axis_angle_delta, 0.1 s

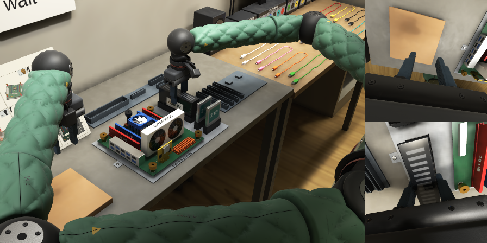R 777 -166 66, 0 0 -100, 6 100 0, 40. L 758 337 175, 0 0 -100, -6 -100 1, 42. Camera 50 830 823, 48 -67 -57, -80 -60 3

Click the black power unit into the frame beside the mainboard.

right position: 0.0 0.0 -0.5; rotation: -0.77 0.63 0.11 0.1; gripper: 3.0
left position: 0.0 0.0 0.0
